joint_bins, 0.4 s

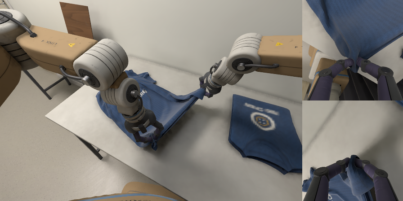R joints 104 15 -115 84 -58 -16 -50, 572 -171 146, 54 -1 -84, -74 -47 -47, 0, tips 0 -10 144, 0 6 143. L joints 100 15 -95 121 -67 0 -44, 290 38 145, 0 -30 -95, 48 -84 27, 0, tips 0 13 144, 0 -4 143. Torso joints 504. Base. Head 9 49. Camera 100 11 571, 65 10 -75, 15 -99 0

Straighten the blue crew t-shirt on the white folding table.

119 145 120 145 135 120 121 0 128 128 128 128 128 128 111 99 116 109 133 115 133 0 128 128 128 128 128 128 130 128 128 128 128 128
